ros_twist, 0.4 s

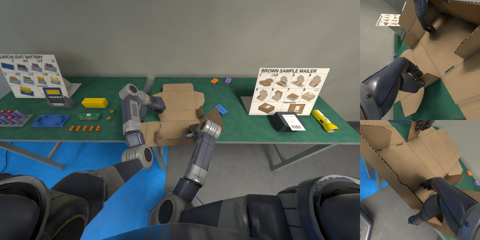R 443 -79 24, -11 -4 -99, 94 31 -12, 96, tips 15 -8 123, 21 106 124, 4 106 125, -13 107 122, -28 104 102. L 607 130 77, 33 2 -94, -6 100 0, 0, tips 15 -38 124, 22 -51 125, 5 -52 125, -12 -51 122, -28 -49 109. Base. Head 0 53. Camera 102 1 647, 61 0 -79, 0 -100 0

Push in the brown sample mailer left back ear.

right_twist: {linear: {x: 0.000, y: 0.000, z: 0.000}, angular: {x: 0.00, y: 0.00, z: 0.00}}
right_gripper: {position: 0.096}
right_thumb: {thumb_x: 0.000, thumb_y: 0.000, thumb_z: 0.000}
right_index: {index_x: 0.000, index_y: 0.000, index_z: 0.000}
right_middle: {middle_x: 0.000, middle_y: 0.000, middle_z: 0.000}
right_ring: {ring_x: 0.000, ring_y: 0.000, ring_z: 0.000}
right_little: {little_x: 0.000, little_y: 0.000, little_z: 0.000}
left_twist: {linear: {x: -0.047, y: -0.002, z: 0.003}, angular: {x: 0.04, y: -0.60, z: -0.01}}
left_gripper: {position: 0.000}
left_thumb: {thumb_x: 0.000, thumb_y: 0.000, thumb_z: 0.000}
left_index: {index_x: 0.000, index_y: 0.000, index_z: 0.000}
left_middle: {middle_x: 0.000, middle_y: 0.000, middle_z: 0.000}
left_ring: {ring_x: 0.000, ring_y: 0.000, ring_z: 0.000}
left_little: {little_x: 0.000, little_y: 0.000, little_z: 0.000}
cmd_vel: {linear: {x: 0.000, y: 0.000}, angular: {z: 0.000}}
head: {pan: 0.00, tilt: 0.00}
